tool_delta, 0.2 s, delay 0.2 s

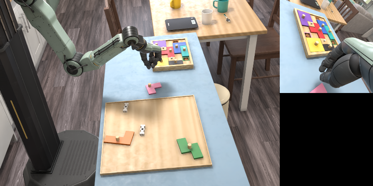R -30 940 1433, 0 100 0, 71 0 70, 0, tips 19 47 149, 31 64 150, 8 64 150, -13 48 79. Base. Camera 1848, -5 61 79, 100 9 0

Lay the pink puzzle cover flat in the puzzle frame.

R497496503500500511520t500489499i500512500m500513500r500500500
